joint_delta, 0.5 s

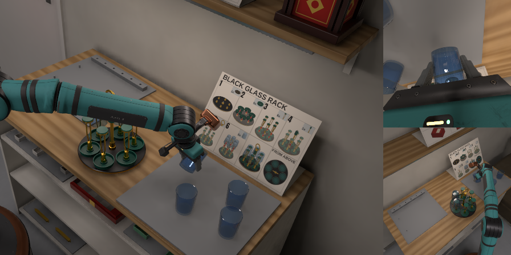R joints 61 22 79 13 65 -44, 517 -744 77, 29 -12 -95, 37 93 0, 63. Base. Camera -449 -1083 1064, 73 27 -63, 43 -90 11

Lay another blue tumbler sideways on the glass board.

R460531469255777544490 B500500500
